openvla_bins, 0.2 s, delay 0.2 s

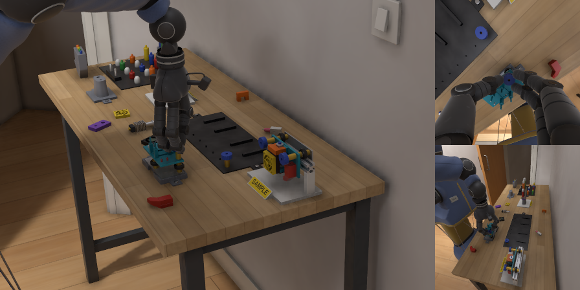R -89 -9 1612, 5 90 43, -35 42 -84, 16, tips 0 -19 176, 15 19 178, -15 18 178. Base. Camera 759, -5 -90 -42

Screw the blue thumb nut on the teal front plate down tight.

129 129 128 130 155 141 0 128 129 127 128 127 127 128 127 127 128 128 128
